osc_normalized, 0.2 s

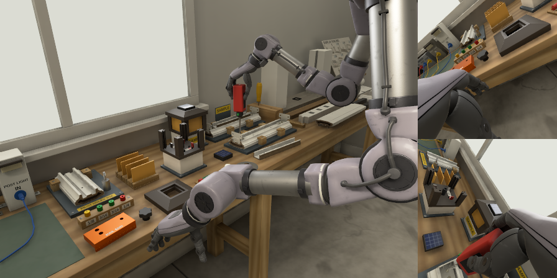R 510 -257 974, 5 -7 -100, 94 35 2, 34, tips 29 22 124, 23 73 126, 5 69 126, -12 63 120, -31 63 110. L 356 355 745, 0 0 -100, -100 0 0, 96, tips 15 12 123, 26 -105 124, 5 -106 125, -16 -106 122, -40 -102 103. Base. Camera -19 795 1264, 50 -78 -37, -85 -53 -4

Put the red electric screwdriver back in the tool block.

[0.002, -0.001, 0.056, -0.010, -0.010, -0.163, 0.62, 0.000, 0.000, 0.000, 0.000, 0.000, 0.000, 0.000, 0.000, 0.000, 0.000, 0.000, 0.000, 0.000, 0.000, 0.000, 0.000, 0.000, 0.000, 0.000, 0.000, 0.000, -1.00, 0.000, 0.000, 0.000, 0.000, 0.000, 0.000, 0.000, 0.000, 0.000, 0.000, 0.000, 0.000, 0.000, 0.000, 0.000, 0.000, 0.000, 0.000]
